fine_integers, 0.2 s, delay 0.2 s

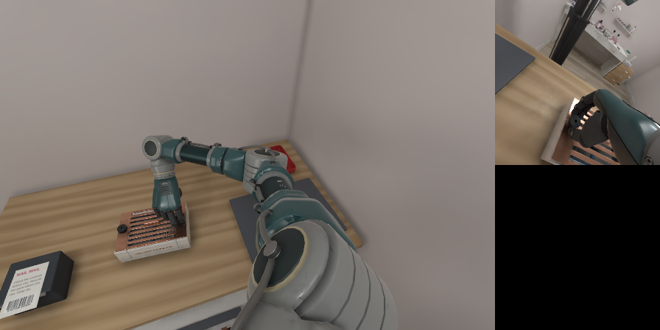R 455 -353 82, -1 0 -100, -60 80 0, 21, tips 15 30 125, 24 66 126, 6 66 126, -10 40 66, -21 39 59. Base. Head -64 44. Camera 89 -79 692, 31 -65 -69, -90 -43 0
45460,-35251,8168,9814,-29678,0,2103,1456,2962,12452,2394,6552,12589,644,6577,12569,-989,4040,6563,-2098,3916,5910,0,0,0,-11248,7637

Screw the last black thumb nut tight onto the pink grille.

45382,-35312,8058,-882,-31313,48,409,1649,4217,12108,2298,5688,12393,553,5874,12339,-986,4039,6092,-2098,3917,5612,0,0,-3,-11244,7638
